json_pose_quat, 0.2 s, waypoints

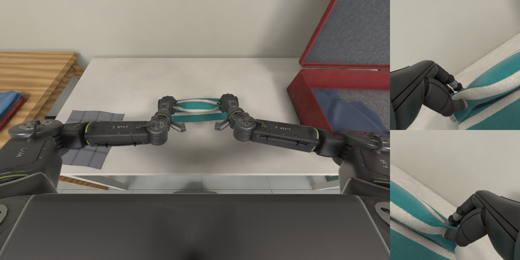R 531 -112 811, 58 21 -79, 80 4 60, 6, tips 15 20 105, 20 36 103, 5 40 107, -11 39 102, -24 40 91. L 520 91 810, 60 -14 -79, -80 -4 -60, 7, tips 14 -19 105, 21 -39 104, 2 -40 106, -11 -39 102, -23 -40 92. Base. Head 0 60. Camera 120 0 1285, 50 0 -87, 0 -100 0
{"right": {"position": [0.531, -0.112, 0.811], "rotation": [0.156, 0.631, 0.703, 0.288], "gripper": 0.006, "thumb": [0.015, 0.020, 0.105], "index": [0.020, 0.036, 0.103], "middle": [0.005, 0.040, 0.107], "ring": [-0.011, 0.039, 0.102], "little": [-0.024, 0.040, 0.091]}, "left": {"position": [0.520, 0.091, 0.810], "rotation": [0.172, -0.666, 0.671, -0.277], "gripper": 0.007, "thumb": [0.014, -0.019, 0.105], "index": [0.021, -0.039, 0.104], "middle": [0.002, -0.040, 0.106], "ring": [-0.011, -0.039, 0.102], "little": [-0.023, -0.040, 0.092]}, "base": [0.000, 0.000, 0.000], "head": [0.002, 1.048]}

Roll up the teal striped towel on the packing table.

{"right": {"position": [0.524, -0.112, 0.801], "rotation": [0.183, 0.617, 0.697, 0.316], "gripper": 0.000, "thumb": [0.015, 0.040, 0.099], "index": [0.016, 0.029, 0.100], "middle": [0.004, 0.033, 0.103], "ring": [-0.010, 0.039, 0.102]}, "left": {"position": [0.514, 0.091, 0.801], "rotation": [0.201, -0.654, 0.664, -0.302], "gripper": 0.000, "thumb": [0.015, -0.043, 0.098], "index": [0.016, -0.030, 0.100], "middle": [0.004, -0.033, 0.103], "ring": [-0.011, -0.038, 0.102], "little": [-0.023, -0.041, 0.092]}, "head": [-0.014, 1.041]}
